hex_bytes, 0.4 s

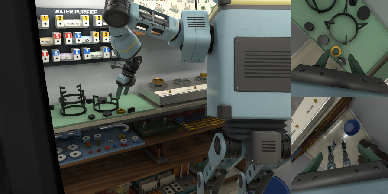R 549 234 1306, 0 100 0, 100 0 -2, 110. L -120 404 1207, -29 94 18, 50 -1 87, 58. Base. Camera 1287, 0 33 95, 100 -1 0

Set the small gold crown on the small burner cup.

80080080080080080000073A780A238317FE7AA786800800800
